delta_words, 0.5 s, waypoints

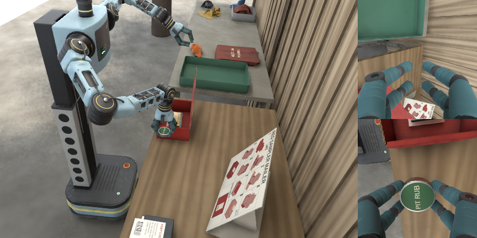R -20 864 989, 0 100 0, 98 0 -18, 40, tips 19 -28 131, 19 29 131, -19 29 131, -19 -28 131. L 101 643 1544, 79 60 -14, 60 -80 -4, 14, tips 19 16 131, 19 -15 131, -19 -15 131, -19 15 131. Base. Camera 1770, 4 62 78, 100 -6 0

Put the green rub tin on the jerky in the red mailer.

R right 43 up 17 away 182 ccw 5 close 15t500511498i501484496m501483495r501516496 L away 1 open 1t500500500i500500500m500500500r500500500 B500500500
